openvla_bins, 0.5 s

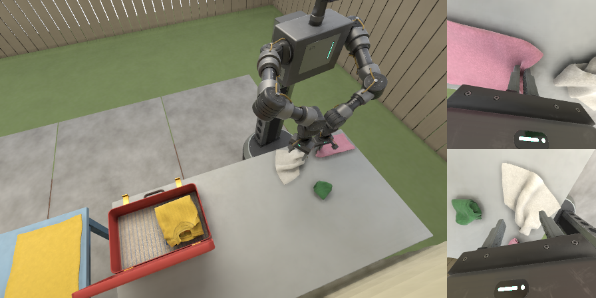R 391 29 1177, 3 57 82, -75 -53 40, 70. L 575 2 1351, 7 56 83, -96 26 -9, 8. Base. Camera 1146, -3 -57 -82

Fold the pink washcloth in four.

128 128 128 128 128 128 163 138 111 110 123 114 135 10 128 128 128
